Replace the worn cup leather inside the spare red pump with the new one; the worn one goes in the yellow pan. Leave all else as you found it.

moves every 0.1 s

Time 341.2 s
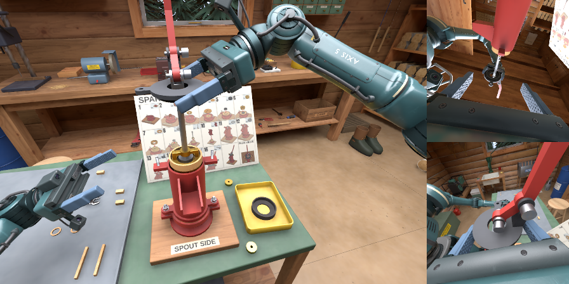C535 R480532329413541471467496594091e588539312 L444571322590459518480500598104e388595237 E489534

hold
hold
hold
hold
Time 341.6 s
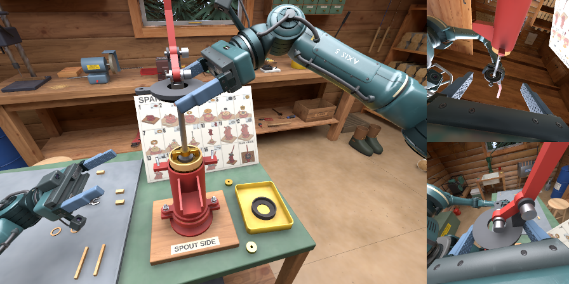C535 R480532329413541471467496594091e588539312 L444571322590459518480500598104e388595237 E489534

hold
R500497499
hold
hold
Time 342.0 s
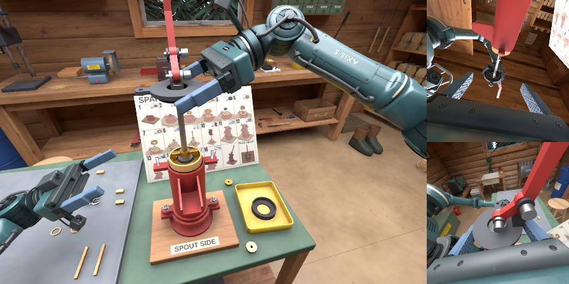C535 R480532329413541471467496594091e588539312 L444571322590459518480500598104e388595237 E489534

R501497499
R501498499
hold
R501498500
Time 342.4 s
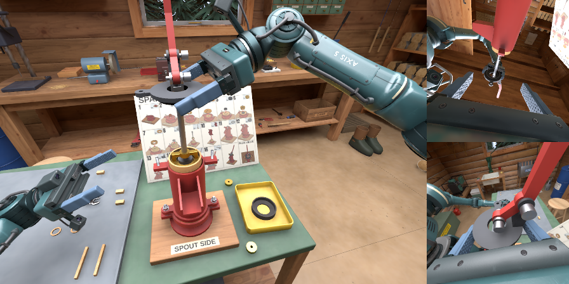C535 R480533329413541471467496594091e588540311 L444571322590459518480500598104e388595237 E489534

R501499500
R501500499
R501500499
hold
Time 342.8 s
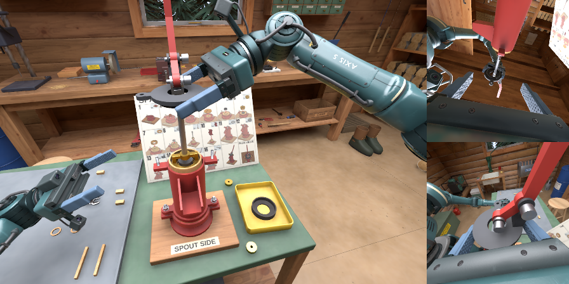C535 R480535329414541471467496594091e589540311 L444571322590459518480500598104e388595237 E489534

hold
R501496499
hold
hold
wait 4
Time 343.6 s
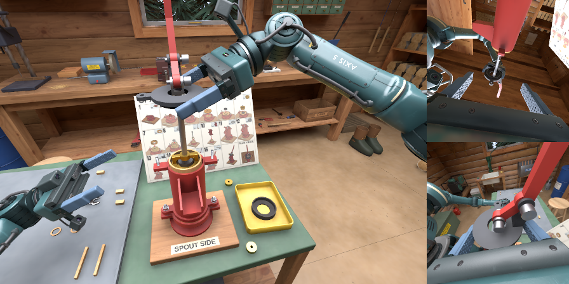C535 R480535329414541471467496594091e589540311 L444571322590459518480500598104e388595237 E489534

R501512501
R501529503e504515498
R501543504500499501500e505520497
R501544504e505522496
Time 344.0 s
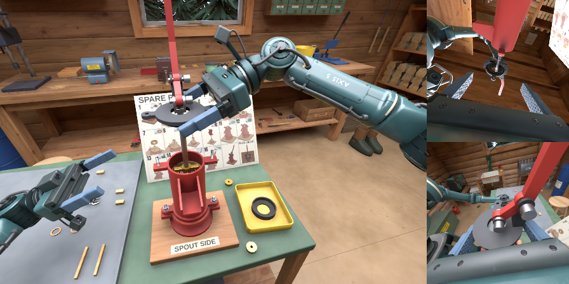C535 R480547330414541471466496594091e590546311 L444571322590459518480500598104e388595237 E489534

R501543502e504521496
R501538501e504517496
R501527500
R501517499
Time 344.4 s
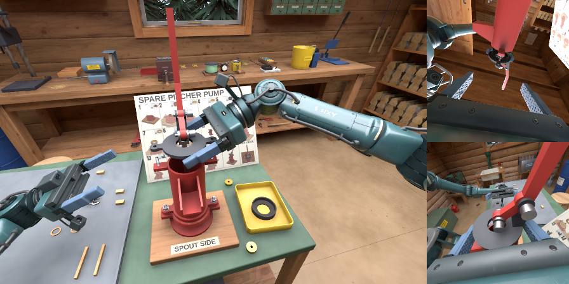C535 R480564331414541470466497594091e592554309 L444571322590459518480500598104e388595237 E489534

R501505499
hold
hold
hold
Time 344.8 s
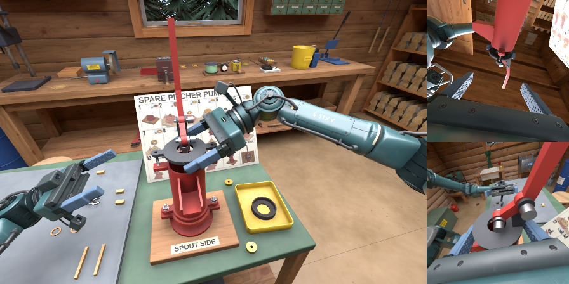C535 R480567331414541470466496594091e592555309 L444570322590459518480500598104e388595237 E489534

hold
hold
hold
hold
R500496499500500502500
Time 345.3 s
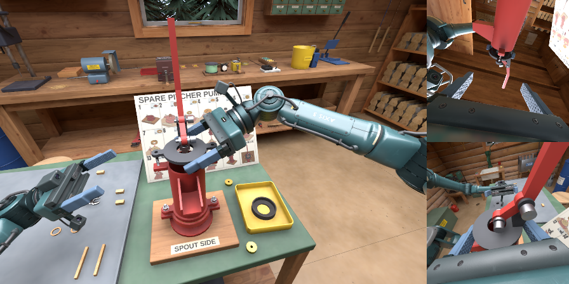C535 R480567331414541470466496594091e592555309 L444570322590459518480500598104e388595237 E489534

R500497499500501502500
R500498499
R500501499
R500503500
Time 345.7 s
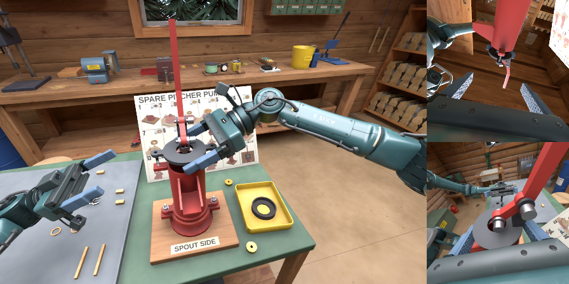C535 R480567330413539471467496594091e592556309 L444570322590459518480500598104e388595237 E489534

R501504500
R501504500
R501504500
R500504500
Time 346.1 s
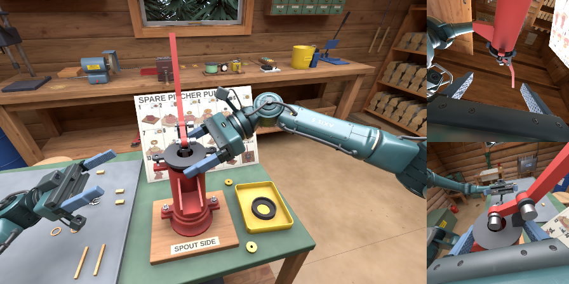C535 R480569330413539471467497594091e592557308 L444570322590459518480500598104e388595237 E489534

R500504500
R500505499
R500504499
R501504500
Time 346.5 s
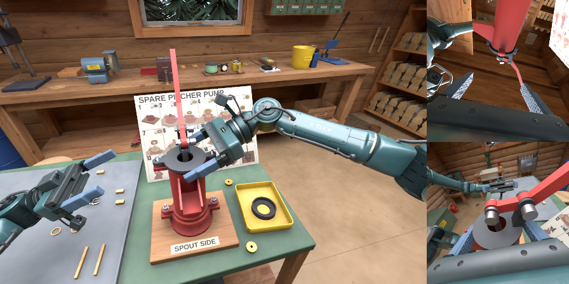C535 R479573330413540471467497594091e592558308 L444570322590459518480500598104e388595237 E489534

R501503500
R500501500
hold
hold
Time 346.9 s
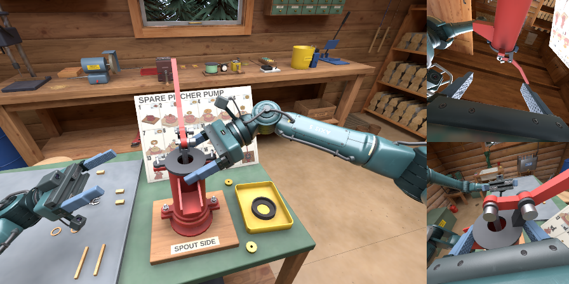C535 R479574331413539471467497594091e592559308 L444570322590459518480500598104e388595237 E489534

R500500499500500500513
hold
hold
hold
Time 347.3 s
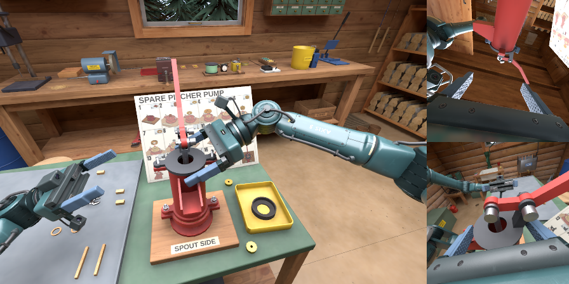C535 R479574330413539471467496594104e592559308 L444570322590459518480500598104e388595238 E489534

hold
R509497503
R520491507
R526482512499503500500
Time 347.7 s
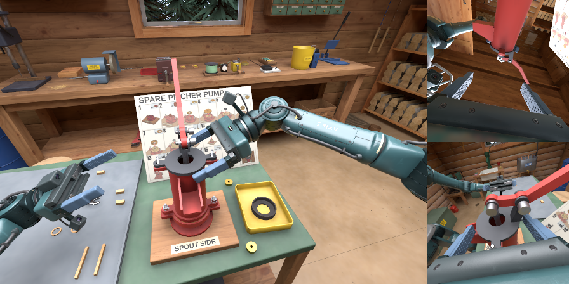C535 R485572333413539471468497595104e594558307 L444570322590459518480500598104e388595238 E489534

R526475517498507501500
R520474517497508501500
R514479514497507501500
R507486509498505501500
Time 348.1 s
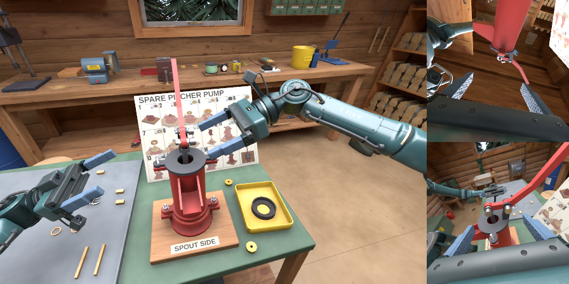C535 R493562339409537480478500598104e600554304 L444570322590459518480500598104e388595238 E489534

hold
hold
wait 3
R500501501
hold
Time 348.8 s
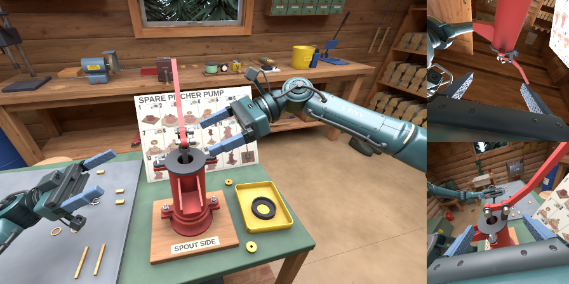C535 R493561340409537480479500598104e600554304 L444570322590459518480500598104e388595238 E489534

hold
hold
R500500500500500500460
R500500500500500500460
R500500500500500500460
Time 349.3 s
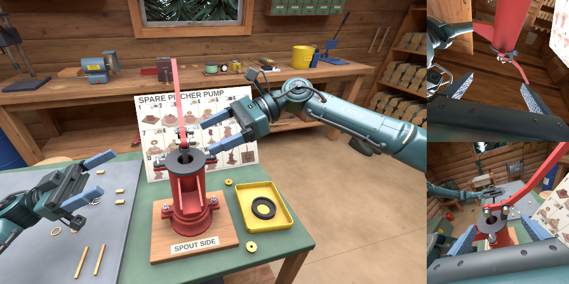C535 R493561340409537480479500598091e600554304 L444570322590459518480500598104e388595238 E489534

R500500500500500500460
R500500500500500500460
R500500500500500500462
hold
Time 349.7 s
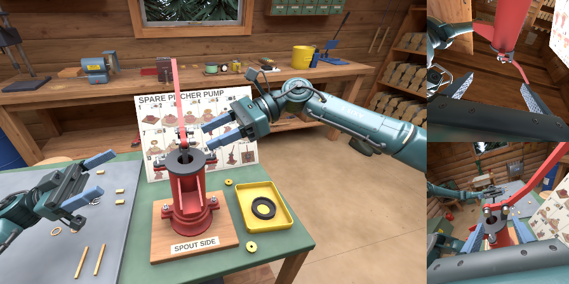C535 R493561340409537480479500598055e600554304 L444570322590459518480500598104e388595238 E489534

hold
hold
hold
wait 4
R499500500
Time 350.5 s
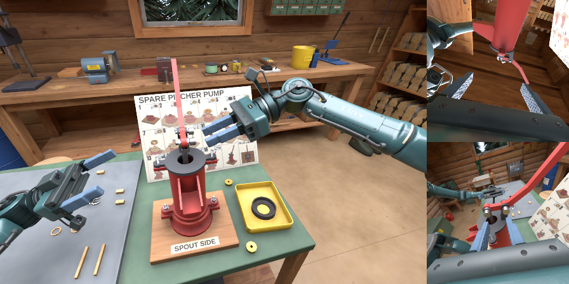C535 R493561340409537480479500598035e600554304 L444570322590459518480500598104e388595238 E489534

R497500499
R495500499
R495500499
R495500499
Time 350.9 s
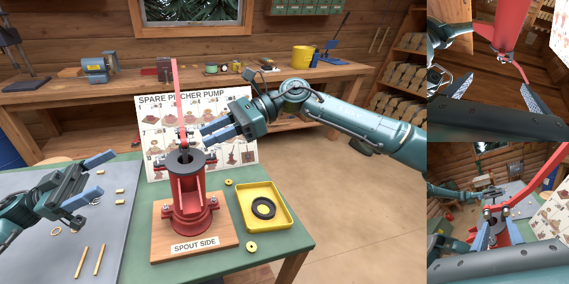C535 R491561340409537480479500598035e599554304 L444570322590459518480500598104e388595238 E489534

R494499498
R494499498
R494500499
R495500499
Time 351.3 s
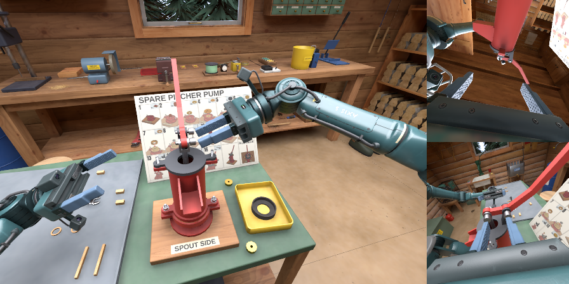C535 R489561339409537480479500598035e598554305 L444570322590459518480500598104e388595238 E489534

R495500499
R495500499
R494499499
R500500500
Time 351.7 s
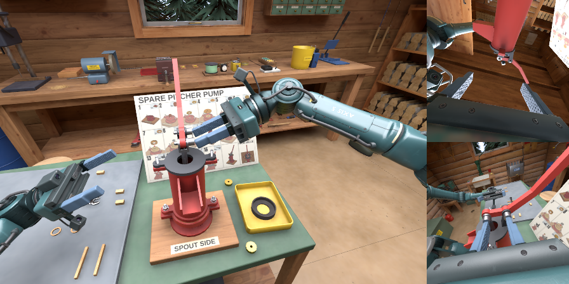C535 R487561339409537481479500598035e597554306 L444570322590459518480500598104e388595237 E489534

R501500499
hold
hold
hold
hold
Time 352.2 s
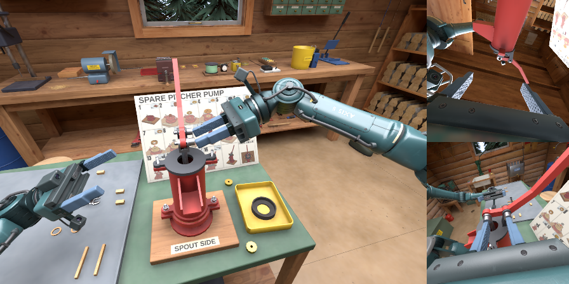C535 R487561339409537480479500598035e597554306 L444570322590459518480500598104e388595238 E489534

R514495502500500499500
R529491504501500497500
R538495499502500491500
R540504491505499483500
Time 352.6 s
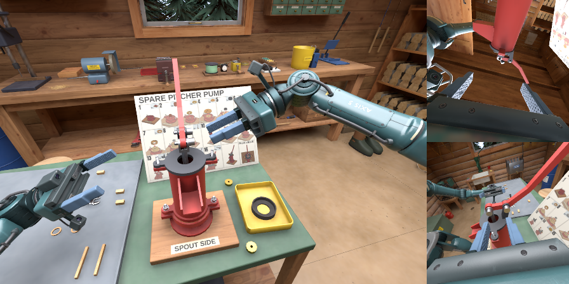C535 R495559340410540481479500598035e603551302 L444570322590459518480500598104e388595237 E489534

R538512484515493479500
R535516481524486479500
R534517480529477479500
R533518480531471479500
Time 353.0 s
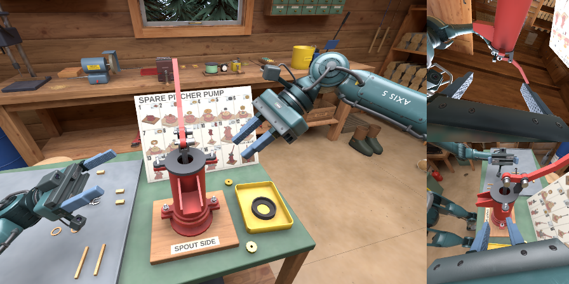C535 R513565332432572485458479588035e609545297 L444570322590459518480500598104e388595238 E489534

R528525480530466479500e505492496
R522533479527464479500e501494500
R514539479523461480500
R506542480520459482500
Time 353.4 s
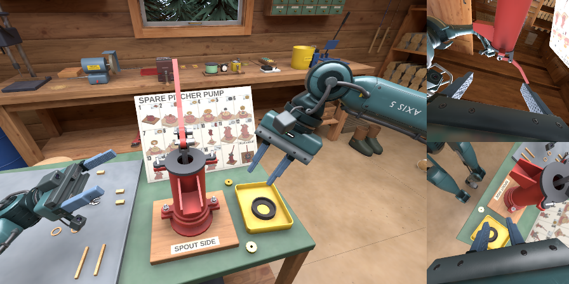C535 R523578323463593492414470542035e610543297 L444570322590459518480500598104e388595238 E489534

R501544482517457485500
R498544483513456486500
R497544484509460487500
R497545485507467487500e481511515
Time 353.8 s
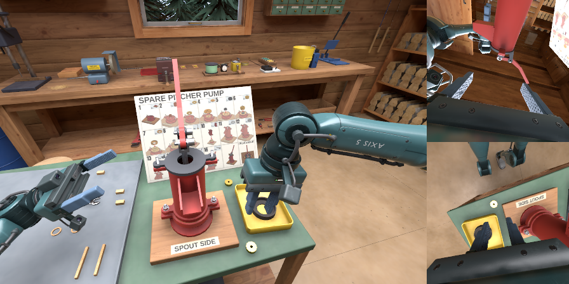C535 R522597315487599497404487477035e603549302 L444571322590459518480500598104e388595238 E489534

R498545488504481490500
R498544491502494493500
R499539495501500496500
R499530498
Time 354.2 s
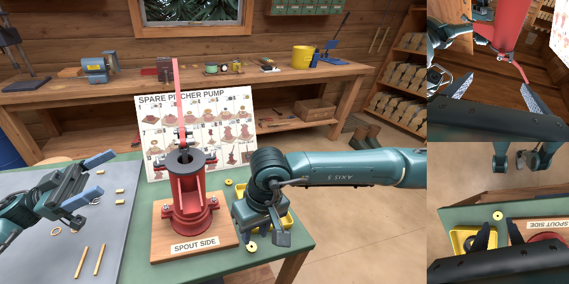C535 R522616311499600500408499461035e597555306 L444570322590459518480500598104e388595237 E489534

R500517500
R500505500500500500500
R500500500
hold
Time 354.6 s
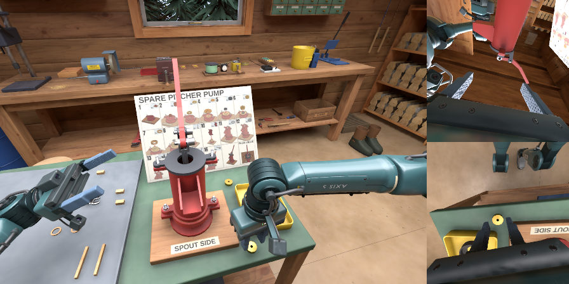C535 R522620311499600500408499461035e597557306 L444570322590459518480500598104e388595238 E489534

hold
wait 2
R500509501
R500517502
R500518501
